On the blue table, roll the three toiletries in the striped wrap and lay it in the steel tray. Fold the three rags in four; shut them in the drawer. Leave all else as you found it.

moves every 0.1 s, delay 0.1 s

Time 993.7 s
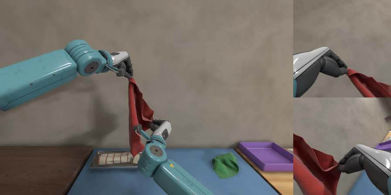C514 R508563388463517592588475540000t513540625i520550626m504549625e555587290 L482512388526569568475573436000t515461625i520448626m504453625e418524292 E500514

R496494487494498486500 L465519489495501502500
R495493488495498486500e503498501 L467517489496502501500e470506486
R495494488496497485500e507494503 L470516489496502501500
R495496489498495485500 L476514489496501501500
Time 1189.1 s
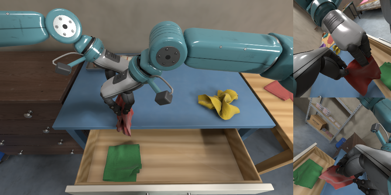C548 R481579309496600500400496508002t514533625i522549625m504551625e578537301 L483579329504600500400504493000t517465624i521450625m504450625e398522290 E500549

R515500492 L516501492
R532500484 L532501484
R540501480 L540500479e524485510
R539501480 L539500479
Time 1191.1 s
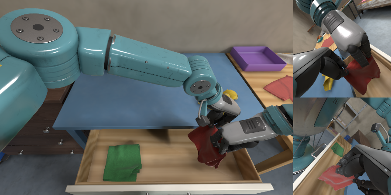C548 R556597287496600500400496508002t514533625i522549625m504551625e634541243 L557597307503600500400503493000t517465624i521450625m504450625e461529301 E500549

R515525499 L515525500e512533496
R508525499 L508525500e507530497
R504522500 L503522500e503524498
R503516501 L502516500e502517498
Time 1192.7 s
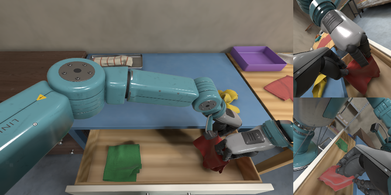C548 R562610287496600500400496508002t514533625i522549625m504551625e635542238 L563610306504600500400504493000t517465624i521450625m504450625e468547298 E500549

hold
hold
hold
hold
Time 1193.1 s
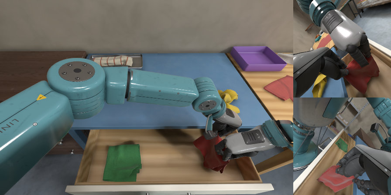C548 R562610287496600500400496508002t514533625i522549625m504551625e635542238 L563610306504600500400504493000t517465624i521450625m504450625e468547298 E500549

hold
hold
hold
hold
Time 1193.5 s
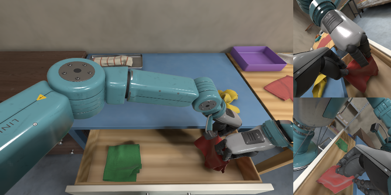C548 R562610287496600500400496508002t514533625i522549625m504551625e635542238 L563610306504600500400504493000t517465624i521450625m504450625e468547298 E500549

hold
R500501500 L499501500
R498505500 L497505500
R494509499 L494509500e493510501
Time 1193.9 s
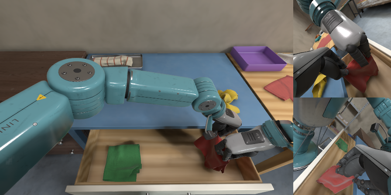C548 R562611287496600500400496508002t514533625i522549625m504551625e635543239 L563611306504600500400504493000t517465624i521450625m504450625e468547298 E500549

R488511499 L488512500e487516502
R482512500 L483512500e481518503
R479511500 L479511500e478517503
R477509500 L477510500e476516503
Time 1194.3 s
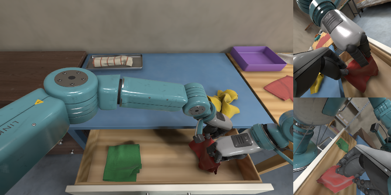C548 R556616287497600500400497508002t514533625i522549625m504551625e634545243 L558615306504600500400504493000t517465624i521450625m504450625e463553299 E500549

R477508499501500500500 L477509500e475518501
R477508500 L477508500e476519499
R477508500 L477508500e476518498
R477509500 L477510500
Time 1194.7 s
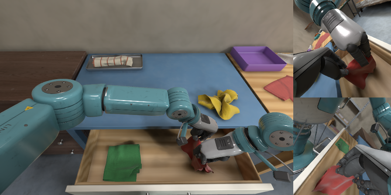C548 R546619287497600501400497508002t514533625i522549625m504551625e631550251 L548619307504600500400504493000t517465624i521450625m504450625e452560300 E500549

R478511500 L478512500
R479513500 L480513500
R480514500 L480514500
R481514500e487512518 L480514500
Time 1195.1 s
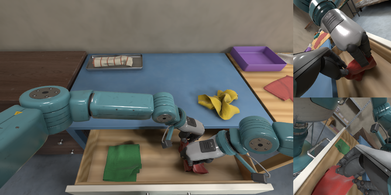C548 R537624287497600501400497508002t514533625i522549625m504551625e626555259 L539624307504600500400504493000t517465624i521450625m504450625e443565299 E500549

R480514500 L480514500
R480513500 L480514500
R481513499 L480514500
R481513500 L481513499
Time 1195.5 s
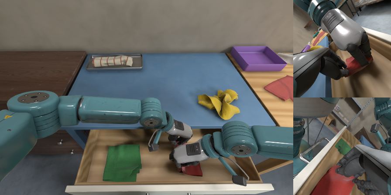C548 R529630287497600501400497508002t514533625i522549625m504551625e621561266 L530630307504600500400504493000t517465624i521450625m504450625e435568298 E500549

R482512500 L482512500
R482511500 L482511500
R483510500 L483511500
R483510500 L483511500
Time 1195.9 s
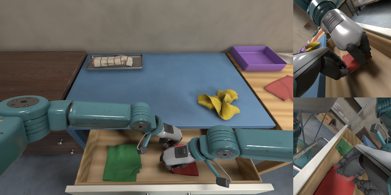C548 R521635287497600501400497508002t514533625i522549625m504551625e615567271 L522635307504600500400504493000t517465624i521450625m504450625e428570296 E500549

R483510500 L483510500
R483511500 L483510500
R483511500 L483511500
R483510500 L483511500e488499496
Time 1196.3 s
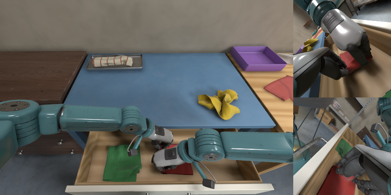C548 R514640287497600501400497508002t514533625i522549625m504551625e608573274 L515640307504600500400504493000t517465624i521450625m504450625e422571294 E500549

R483510500 L483510500
R484510500 L483510501
R486509499 L486509500
R490506500 L490506500
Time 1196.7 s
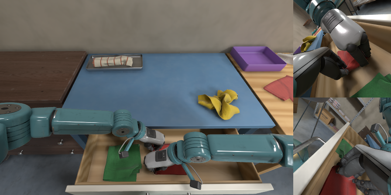C548 R506644287497600500400497508002t514533625i522549625m504551625e602578276 L508644307504600500400504493000t517465624i521450625m504450625e417572293 E500549

hold
R499501500 L498501500
Rt502519494
hold
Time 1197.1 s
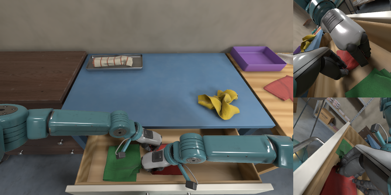C548 R504645287497600501400497508002t514533625i522549625m504551625e599580277 L506645307504600500400504493000t517465624i521450625m504450625e415572292 E500549

Rm501494497
hold
Rm500494497
Rt502513496i499496498m500499498 Lt499491497i499504498m500499499
R499500500t501503498i499507500m500507499 L500499500t499500499i500493500m500491500
R499499500t501496500i500514501m500513500 L499499500t498506500i500486500m500486501
R498498500t501493500i500517500m500512500 L498498500t498508501i500485500m500486501
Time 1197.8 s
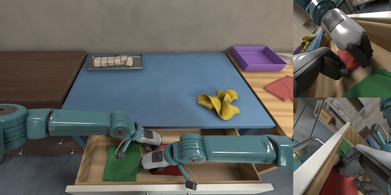C548 R504645287497600501400497508005t515535624i521554626m504556625e599580277 L506645307504600500400504493003t516464623i521447625m504445624e415572292 E500549

Ri500511499 L498498500m500492501
R498498501t500497500i500503499m500503500 L498498500i500496500
R498498501 L499498500t500501500
R498498500 L499498500
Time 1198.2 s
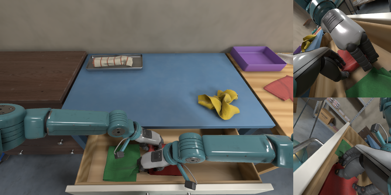C548 R504644287497600501400497508023t515528624i521566625m504566625e599580277 L505644307503600500400503493022t515472625i521434625m504434626e414571292 E500549

L499499500
R499499500 L499499500i500501500
hold
hold
hold
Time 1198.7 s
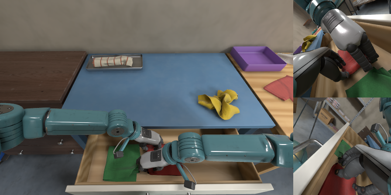C548 R503644287497600501400496508022t515528625i521565625m504566625e598580277 L505644307504600500400504493022t515472624i521435625m504434626e413571292 E500549

R500496500 L499497500
R499492500 L499492500
R499487500 L500487501
R500484500 L500484500
R500482500 L499482500
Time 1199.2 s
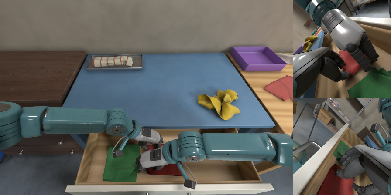C548 R503641287496600501400496508022t515528625i521565625m504566625e599579278 L504641307504600500400504493022t515472624i521435625m504434626e413570292 E500549

R500479500 L499479500
R502473500 L499473500
R505467500e507481509 L498466501e493480505
R506462501e508477509 L497462501e492476505
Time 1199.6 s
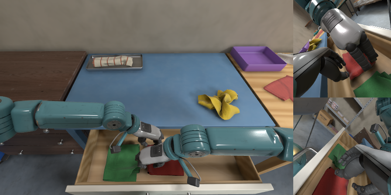C548 R503631287496600501400496508022t515528625i521565625m504566625e600576280 L504631307504600500400504493022t515472624i521435625m504434626e410565293 E500549

R506459501499499500500 L496460501
R507458500 L496459502
R507460501 L497459502
R511464505500502501500 L497464505
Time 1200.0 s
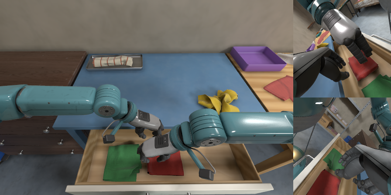C548 R506614287496600500400496507022t515528625i521565625m504566625e604566283 L502615308504600500400504493022t515472624i521435625m504434626e407556295 E500549

R515468509501504502500 L498471509
R523475516502507505500 L499481515
R529482521503509507500 L500488520500499499500
R532486524504510508500 L501493522500498499500
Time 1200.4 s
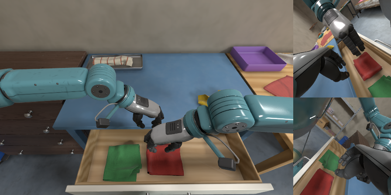C548 R512601291493600502401492513022t515528625i521565625m504566625e611558280 L502602311504600500400504493022t515472624i521435625m504434626e406549296 E500549

R532486524504510508500 L501494523e506495504
R532486524503510508500 L500494523500498500500
R532486524503511508500 L500493523
R532487524504511508500 L501493523500498499500
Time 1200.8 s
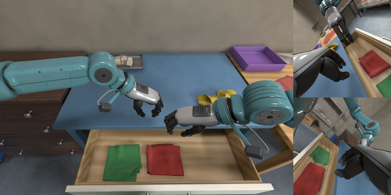C548 R526594301482598509406480526022t515528625i521565625m504566625e624552265 L502599321504600500401504491022t515472624i521435625m504434626e408547297 E500549

R533487524504511508500 L501494523
R533487524504511508500 L501494523500498500500
R532486524504510508500 L501494523
R532486524504510508500 L500493523501498499500
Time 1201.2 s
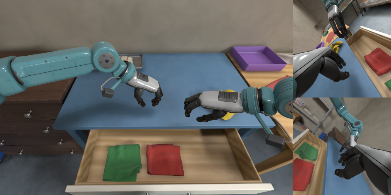C548 R539588312472594519414467540022t515528625i521565625m504566625e631547252 L502596331505600500401505488022t515472624i521435625m504434626e412547298 E500549

R532487524504511508500 L500494523
R532487524504511508500 L500494522500498499500
R532486524503511508500 L501494522e512495505
R532486524503511508500 L501494523500498500500
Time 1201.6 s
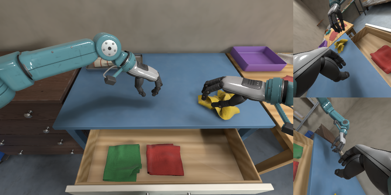C548 R553582322465589529426455550022t515528625i521565625m504566625e634544243 L502593340506600500401506486022t515472624i521435625m504434626e416547300 E500549

R530487523504510508500 L501493522501498500500
R525490519503508506500 L500494518
R518493514502506504500 L500496513
R510496507501504503500 L500498507
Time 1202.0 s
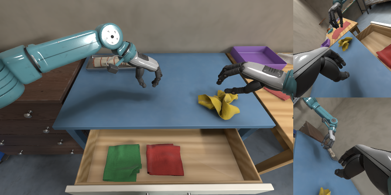C548 R565576332460583538439445557022t515528625i521565625m504566625e634542239 L503590349507600501402507484022t515472624i521435625m504434626e421545302 E500549

hold
R500500500501500500500
hold
hold
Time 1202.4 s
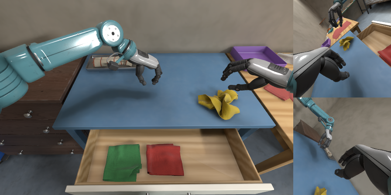C548 R567575334459582541442443558022t515528625i521565625m504566625e635542239 L503590351507600501402507484022t515472624i521435625m504434626e422545302 E500549

hold
hold
R499500499
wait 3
B500496500
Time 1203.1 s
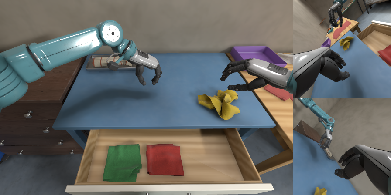C548 R567575334459582541442443558022t515528625i521565625m504566625e635542239 L503590351507600501402507484022t515472624i521435625m504434626e422545302 E500549

B500486500
B500472500
B500458500
B500448500
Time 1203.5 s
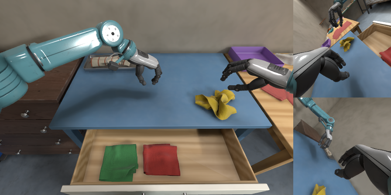C548 R567575334460582541442443558022t515528625i521565625m504566625e635542239 L503590351507600501402507484022t515472624i521435625m504434626e423545302 E500549

B500442499
B500441499
B499444500
B499452500
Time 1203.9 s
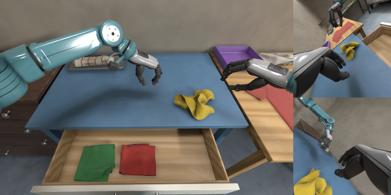C548 R567575334459582541442443558022t515528625i521565625m504566625e635542239 L503590351507600501402507484022t515472624i521435625m504434626e422545302 E500549

B500463500
B500476500
hold
L498500500
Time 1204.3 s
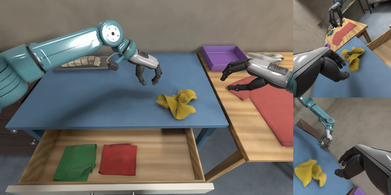C548 R567575334459582541442442558022t515528625i521565625m504566625e634542239 L503590351506600501402506484022t515472624i521435625m504434626e422545302 E500549

hold
hold
hold
hold
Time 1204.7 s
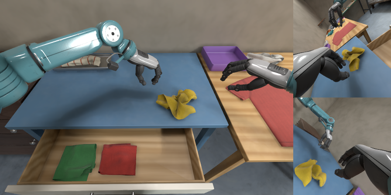C548 R567575334459582541442443558022t515528625i521565625m504566625e635542239 L503590351507600501402507484022t515472624i521435625m504434626e422545302 E500549

hold
hold
hold
L504504502500496500500t500503500i500496500m500497500
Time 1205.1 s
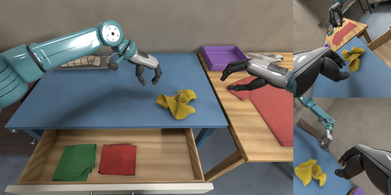C548 R567575334459582541442443558022t515528625i521565625m504566625e635542239 L503590351507600501402507484022t515472624i521435625m504434626e422545302 E500549

L509509504500492500500
L515514507500488501500t500503500
L519518509500485501500
L521520510500483501500
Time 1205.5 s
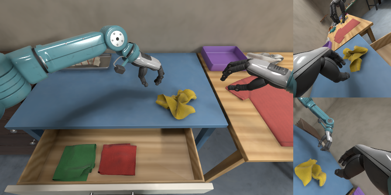C548 R567575334459582541442443558022t515528625i521565625m504566625e635542239 L506593353506600501404506474028t515475624i521431625m504431626e425546303 E500549

L521520509499483501500
L520520509500483501500
L518521508500484501500
L513521506500490501500
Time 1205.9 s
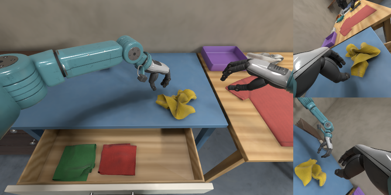C548 R567575334460582541442443558022t515528625i521565625m504566625e635542239 L515602357504600502413504451029t515475624i521431625m504431626e433547304 E500549

L508521504e514507499
L504521503
L502520501
L501517500
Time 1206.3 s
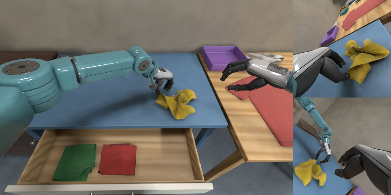C548 R567575334460582541442443558022t515528625i521565625m504566625e635542239 L519611359503600502418503443029t515475624i521431625m504431626e440550303 E500549

L500513500
L500509501
L500506500
L500503500
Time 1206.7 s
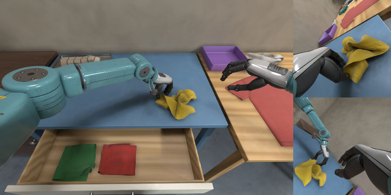C548 R567575334459582541442443558022t515528625i521565625m504566625e635542239 L519617359503600502418503443029t515475624i521431625m504431626e442554303 E500549

hold
hold
hold
Lt501500500
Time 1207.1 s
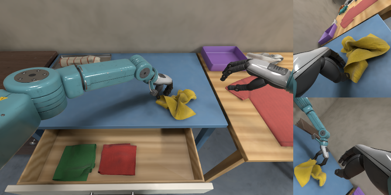C548 R567575334459582541442443558022t515528625i521565625m504566625e635542239 L519618359503600502418503443029t515475624i521431625m504431626e442554303 E500549

hold
Lt501499500m500502499
Lt500495500i500504500m500506499
L499501499m500505500
Li500504500m500504500
L499501499t500496500i500504500m500504500
L499501499t500496500i500504500m500505500
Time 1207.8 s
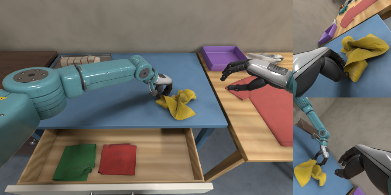C548 R567575334459582541442443558022t515528625i521565625m504566625e635542239 L519618359503600502418503443020t515471624i521435625m504437625e441554303 E500549

L499501499t500496500i500504500
L499501499t500496500i500504500m500505500
L499501499t500496500i500504500m500505500
L499501499t500496500i500504500m500505500
